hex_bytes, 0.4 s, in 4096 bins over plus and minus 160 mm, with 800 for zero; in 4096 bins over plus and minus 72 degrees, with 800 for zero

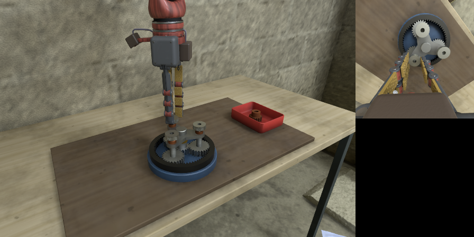R -22 243 500, 0 100 1, -23 0 -97, 27. Base. Camera 367, -2 46 89, 100 3 0

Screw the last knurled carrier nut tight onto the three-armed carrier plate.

8018097F67FB7FF6D0B79800800800
